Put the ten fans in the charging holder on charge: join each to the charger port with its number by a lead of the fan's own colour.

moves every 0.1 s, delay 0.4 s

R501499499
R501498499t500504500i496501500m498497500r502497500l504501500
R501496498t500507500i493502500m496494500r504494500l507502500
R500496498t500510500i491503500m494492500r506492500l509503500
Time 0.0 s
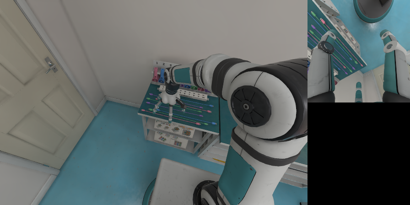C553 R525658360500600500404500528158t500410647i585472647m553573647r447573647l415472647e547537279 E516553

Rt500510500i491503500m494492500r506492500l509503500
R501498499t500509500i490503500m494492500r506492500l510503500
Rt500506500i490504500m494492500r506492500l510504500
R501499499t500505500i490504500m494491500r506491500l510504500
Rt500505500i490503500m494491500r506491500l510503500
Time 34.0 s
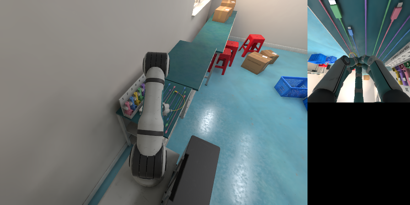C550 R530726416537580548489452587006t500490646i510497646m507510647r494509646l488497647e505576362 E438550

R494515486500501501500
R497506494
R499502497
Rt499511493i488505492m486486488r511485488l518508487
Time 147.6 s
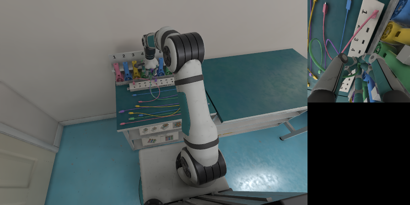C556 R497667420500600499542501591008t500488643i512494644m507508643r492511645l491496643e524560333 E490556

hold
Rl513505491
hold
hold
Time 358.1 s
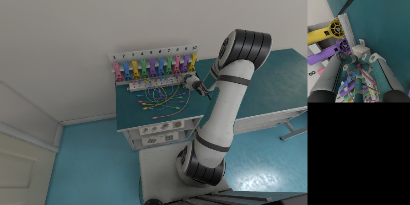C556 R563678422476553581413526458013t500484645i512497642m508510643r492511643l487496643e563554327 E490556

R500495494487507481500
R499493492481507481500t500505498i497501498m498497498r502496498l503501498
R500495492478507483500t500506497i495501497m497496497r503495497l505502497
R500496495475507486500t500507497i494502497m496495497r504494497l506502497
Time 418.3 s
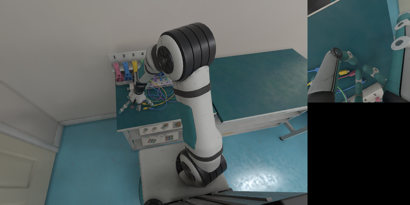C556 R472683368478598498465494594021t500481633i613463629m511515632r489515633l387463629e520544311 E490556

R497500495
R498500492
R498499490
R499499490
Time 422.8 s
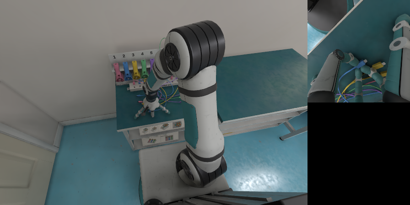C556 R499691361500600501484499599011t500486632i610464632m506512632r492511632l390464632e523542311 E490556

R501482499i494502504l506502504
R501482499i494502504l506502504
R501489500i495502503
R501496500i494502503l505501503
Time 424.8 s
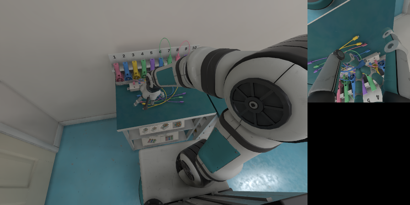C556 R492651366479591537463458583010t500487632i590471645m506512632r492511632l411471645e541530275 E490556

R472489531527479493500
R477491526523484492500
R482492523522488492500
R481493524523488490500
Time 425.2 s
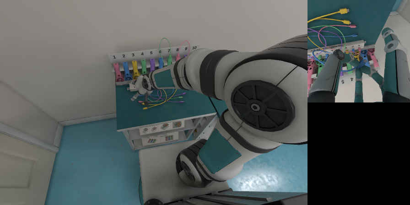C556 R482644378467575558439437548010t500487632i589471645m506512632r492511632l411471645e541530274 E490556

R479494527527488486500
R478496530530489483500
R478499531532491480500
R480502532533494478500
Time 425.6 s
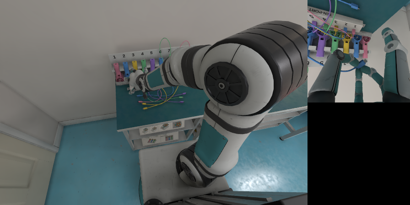C556 R471640390460556572424436508010t500487632i589471645m506512632r492511632l411471645e535531284 E490556

R481504534534498477500
R484505535530500479500
R489505531518501487500
R495503523507501496500m497490493
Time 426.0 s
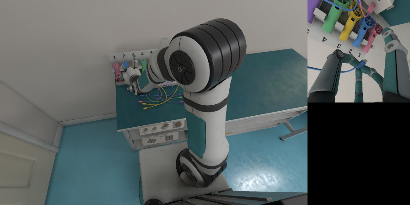C556 R461638405460531586411465471010t500487632i589471645m506512632r492511632l411471645e524536297 E490556

R499501511
hold
hold
hold
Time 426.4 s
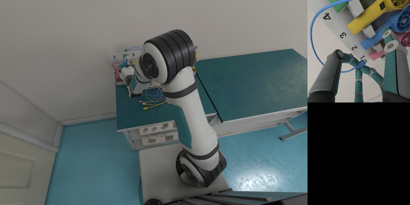C556 R455639419465509593406501465010t500487632i589471645m506512632r492511632l411471645e512548313 E490556

hold
R500499509
R498499519500500499500
R497500523
R497501522
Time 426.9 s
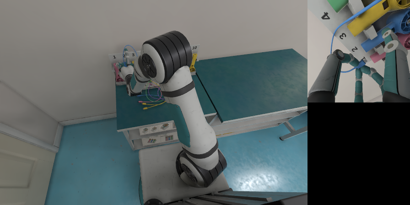C556 R455640421465508593406501465010t500487632i589471645m506512632r493511632l411471645e510550316 E490556

R497501518
R498501513
R500501508
R501501504501500500500
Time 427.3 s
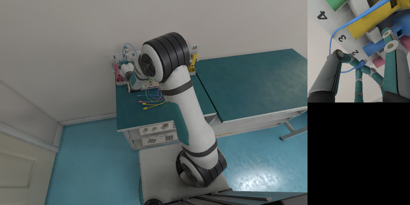C556 R454640428465509593406501465010t500487632i589471645m506512632r493511632l411471645e510553319 E490556

R501501502
R500502503m496490493r507491492
R500502501
R501502499
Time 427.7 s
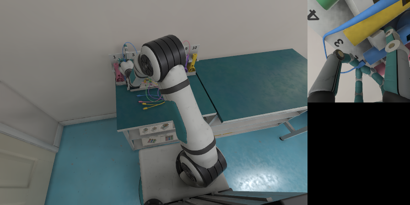C556 R452641434465509593406501465010t500487632i593471643m506512632r492511632l411471645e509556322 E490556

hold
hold
R501503499t500513490m497489492r508490490
R501505498
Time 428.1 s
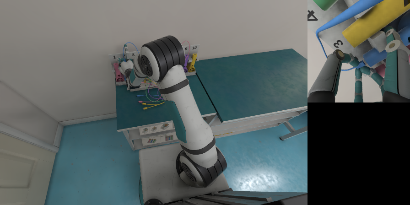C556 R452642435466509594406501465010t500487632i593471643m505512631r492511632l411471645e509557323 E490556

Rr509489490
R501506498
R501507498
hold
R501507498
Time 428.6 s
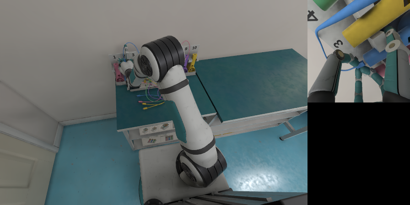C556 R452642435466508594406501465010t500487632i593470643m505512631r492511632l411471645e508557323 E490556

hold
R501508498
hold
hold
Rt500513489m498489493r511490489
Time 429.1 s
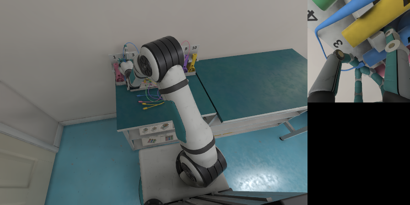C556 R452642435466508594406501465010t500487632i593470643m504512631r491510633l411471645e508557324 E490556

hold
hold
hold
hold
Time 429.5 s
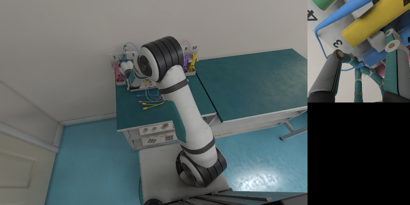C556 R452642435466508594406502465010t500487632i592470643m504512631r491510633l411471645e508557324 E490556

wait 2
R501503498m499489493
R501499498
R501497498499500500500t499512490m500489494r510491490
R501496498
R501495499
R501495499
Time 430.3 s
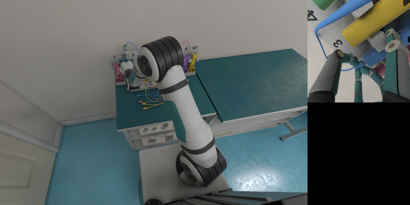C556 R452642435466508594406502465010t500487632i592470644m504512631r491511633l411471645e508557323 E490556

Rt499511492m496491493r507490490
hold
Rt499510492i494501503m493492493r504489491
hold
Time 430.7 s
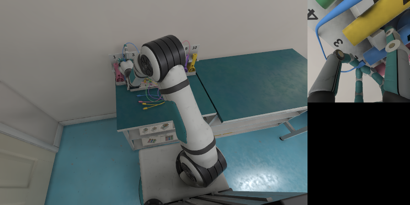C556 R452641434466509593406501465009t500488631i594470643m507511632r494511632l411471645e509556322 E490556

hold
hold
R501499499499497502500
R501500499499495504500
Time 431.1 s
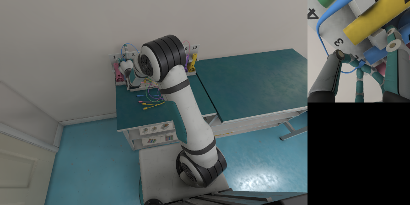C556 R452641434466509593406501465009t500488631i595470642m509510632r496512632l411471645e509556322 E490556

R500501500499496503500t500510493m493493493r504489492
R500503500
R501502499500495500500
R502502497500492500500
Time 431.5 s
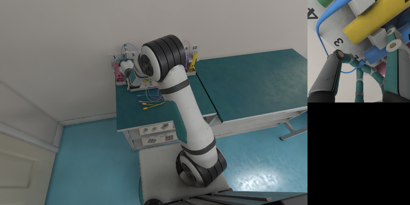C556 R452641434464509593407499464009t500488631i595469642m508510632r495512632l411471645e510556322 E490556

R503502497500494500500
R502502497500499500500
R502502498500508500500m493493492r504489491
R502502498500515500500
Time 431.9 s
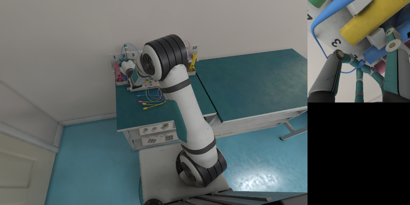C556 R451641434458508590409497458009t500488631i594469643m508510632r495511632l411471645e511556323 E490556

R501502499500512500500
R501502500499504500500
R502502501499497500500
R502502501499493499500
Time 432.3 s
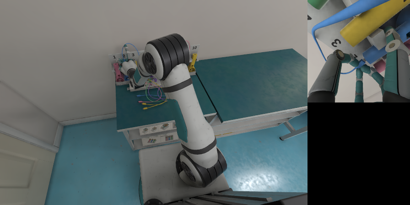C556 R452641433458508591409497458009t500488632i592470643m507511632r494511632l411471645e511556323 E490556

R502502500500494499500
R501502498
hold
hold
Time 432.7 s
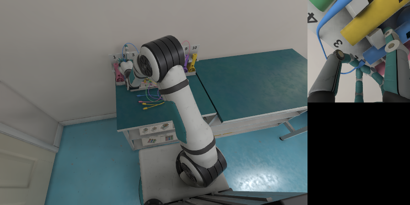C556 R452641434465508593406496466009t500488632i591471644m507511632r494511632l411471645e509556323 E490556

Rt500511492m492492492r505488492
R501504498t500512491m492492491r505488491
R501506498
R501507498
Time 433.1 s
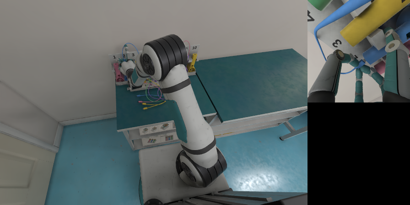C556 R452641434461508592408497461009t500487632i592471644m506511632r493511632l411471645e510556323 E490556

R501508498m495490491
hold
R500508498
hold
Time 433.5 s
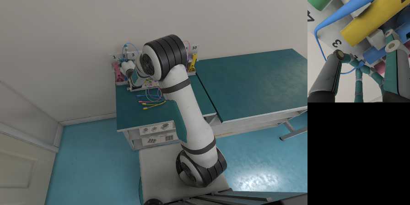C556 R452642434461508592408497461009t500487632i591471644m506511632r493511632l411471645e510556323 E490556

R501509498
hold
hold
R501508498
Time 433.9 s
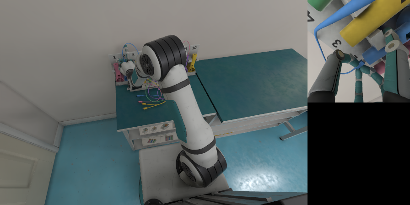C556 R452642434461507592408497461009t500487632i591471644m506510632r492511632l411471645e509557324 E490556

hold
hold
hold
hold
hold
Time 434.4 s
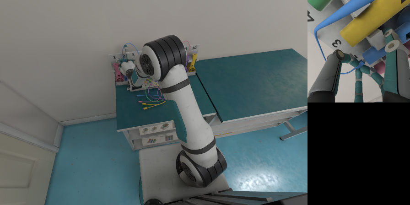C556 R452642434461507592408497461009t500487632i591471644m505510632r492511632l411471645e509557324 E490556

hold
R500503498
R501499498498500501500
R501498498t500511492m495491492r506489492
R501497498
R501496498
hold
R501497499
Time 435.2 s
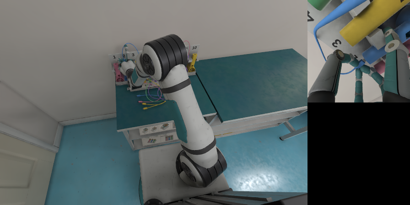C556 R452641433461509591408496461009t500487632i591470644m506510632r493511632l411471645e510556323 E490556

hold
hold
R500499501r505490492
R499500503
R499501502
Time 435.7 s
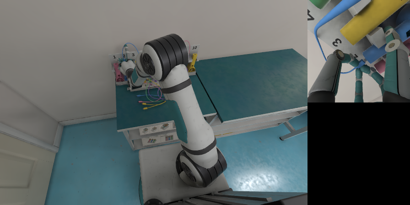C556 R452641433461509591408496461009t500487632i592469643m507510632r493511632l411471645e510555322 E490556

R500502501500499500500
R501502499501495500500
R502502498501492500500t500510493m494492491
R502502497500494500500
R501501497500499501500
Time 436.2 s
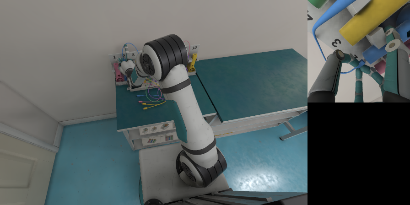C556 R451641434461509592408496461009t500487632i593469643m507510632r493511632l411471645e510556323 E490556

R502501498500508501500t500512491m495491492r506490492
R503501499500514500500
R503501499500511500500
R502501500500504500500
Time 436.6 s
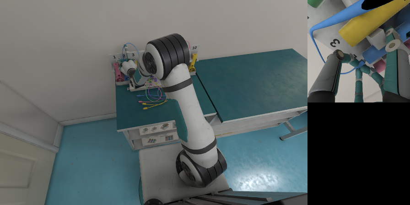C556 R451642433454509588411497454009t500487632i592469643m506511632r493511632l411471645e512556324 E490556

R502501501499497500500
R503501501499493500500
R502501500500494500500
R500501498
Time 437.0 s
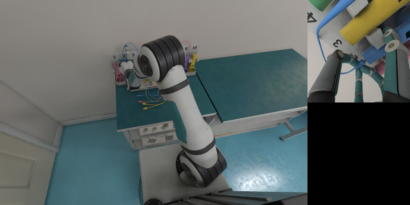C556 R452641434467508594406496467009t500487632i591470644m506511632r493511632l411471645e509556322 E490556

hold
hold
hold
R501503499t500513490m495490491r507489491
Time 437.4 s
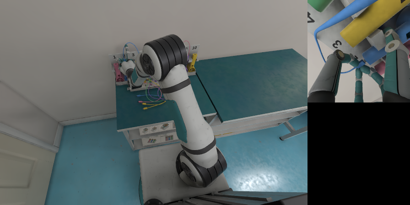C556 R452642434461509592408496461009t500487632i591470644m506511632r493511632l411471645e510556323 E490556

R501505498m495489491
R501506498
R501507498
R501508498
hold
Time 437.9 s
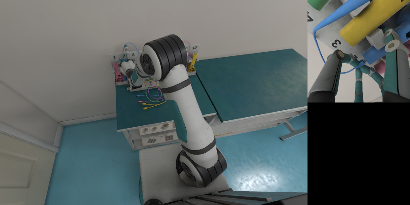C556 R452642434461508591408496461009t500487632i591470644m506511632r493511632l411471645e510556323 E490556

R500508498
hold
hold
hold
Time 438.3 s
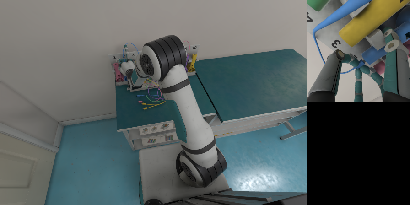C556 R451642434461508592408496461009t500487632i591470644m505511632r492511632l411471645e509557324 E490556

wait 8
R501503498
R501498498
R500497498
R501496498500500500500
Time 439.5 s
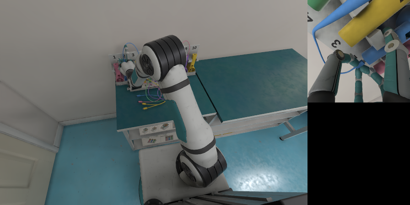C556 R451642434461508592408496461009t500487632i590470644m505511632r492511632l411471645e509557324 E490556

R501495498t500512491m495491492r507490492
hold
R501496499
hold
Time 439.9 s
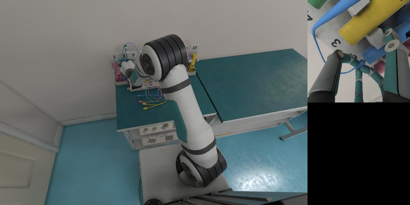C556 R452641433460509591408496461009t500487632i591469644m506511633r493511632l411471645e510556323 E490556

hold
hold
R501496498
R500494498
R501493496
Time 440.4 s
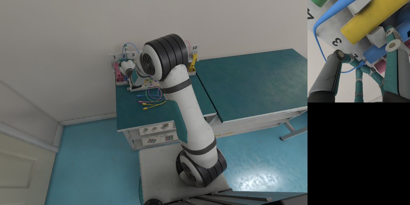C556 R452641433460509591408496461009t500488632i594469643m506511633r493511632l411471645e510555322 E490556

R502493492
R503494486
R504496481
R505497479
R505499481
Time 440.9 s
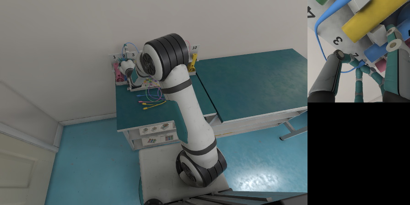C556 R452640432460508591408496461009t500488632i596469641m506511633r493511632l411471645e511554321 E490556

R504501489
hold
hold
hold
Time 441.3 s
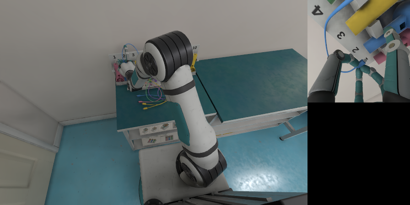C556 R453638425460508591408496461009t500488632i591471644m506511633r493511632l411471645e512551317 E490556

hold
R501500506500499501500
R500502514500498502500
R499503519500499502500
